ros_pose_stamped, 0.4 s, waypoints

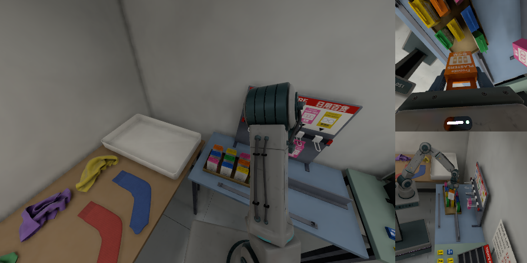R 493 -157 238, -16 -19 -97, 77 -64 0, 65. Base. Camera 5 167 817, 72 14 -68, 20 -98 0
pose: {position: {x: 0.4933, y: -0.1570, z: 0.2383}, orientation: {x: 0.899, y: 0.421, z: -0.112, w: 0.051}}
gripper: {position: 0.0646}
base: {forward: 0.0000, left: 0.0000, turn_left: 0.000}

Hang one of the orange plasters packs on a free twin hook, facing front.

pose: {position: {x: 0.5239, y: -0.1371, z: 0.2333}, orientation: {x: 0.755, y: 0.644, z: -0.091, w: 0.079}}
gripper: {position: 0.0609}
